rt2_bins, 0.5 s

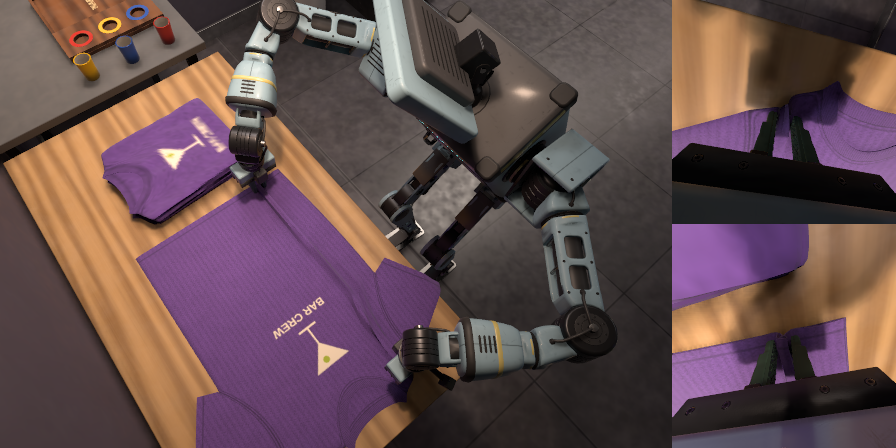R 552 -279 14, 0 0 -100, -100 -2 0, 20. L 550 341 14, 0 0 -100, 100 0 0, 20. Base. Camera 785 355 1114, -27 -33 -90, -79 61 1

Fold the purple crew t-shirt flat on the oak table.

0 128 128 128 129 128 128 221 128 128 128 128 127 128 222 128 128 128
